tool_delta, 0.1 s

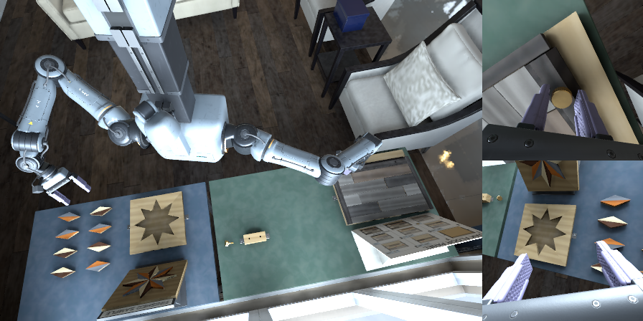R -717 989 297, 42 82 -39, -85 20 -48, 94. L 526 1275 512, 0 100 0, 53 0 85, 37. Base. Camera 1331, -3 91 41, 100 4 0

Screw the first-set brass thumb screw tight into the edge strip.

L500500500500500498501 B500500500
